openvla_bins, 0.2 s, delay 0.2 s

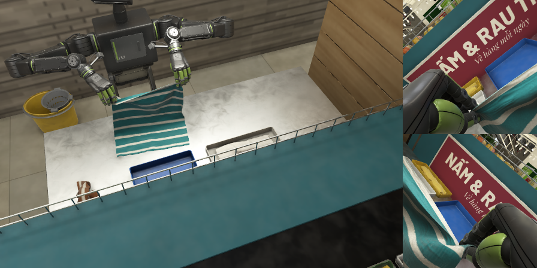R -387 -150 1509, 32 77 55, 71 19 -68, 0, tips 15 41 125, 21 50 126, 5 48 125, -12 47 122, -28 49 110. L -102 -229 1566, 12 87 48, -23 -45 86, 0, tips 16 -41 125, 22 -51 126, 3 -48 124, -12 -47 122, -28 -49 109. Base. Camera 2164, -2 -64 -77

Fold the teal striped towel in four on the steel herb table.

124 127 143 132 125 132 0 128 128 128 128 128 128 128 128 128 128 128 128 128 128 128 125 128 143 133 127 129 0 128 128 128 128 128 128 128 128 128 128 128 128 128 128 128 128 128 128
